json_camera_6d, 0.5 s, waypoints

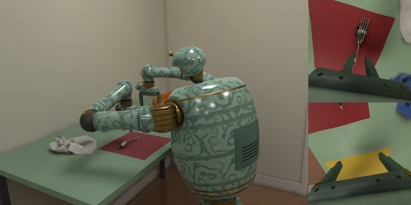R -22 25 1635, 6 97 25, -85 -8 52, 110. L -138 135 1424, 5 97 23, -85 -8 52, 32. Base. Camera 548, -5 -97 -24
{"right": {"position": [-0.022, 0.025, 1.635], "rotation": [-0.522, 0.243, -0.818, -0.851, -0.077, 0.520], "gripper": 0.110}, "left": {"position": [-0.138, 0.135, 1.424], "rotation": [-0.522, 0.221, -0.824, -0.852, -0.079, 0.518], "gripper": 0.032}, "base": [0.000, 0.000, 0.000]}

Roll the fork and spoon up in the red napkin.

{"right": {"position": [-0.022, 0.025, 1.635], "rotation": [-0.522, 0.243, -0.818, -0.851, -0.077, 0.520], "gripper": 0.110}, "left": {"position": [-0.138, 0.129, 1.423], "rotation": [-0.522, 0.220, -0.824, -0.852, -0.079, 0.518], "gripper": 0.032}, "base": [0.000, 0.000, 0.001]}
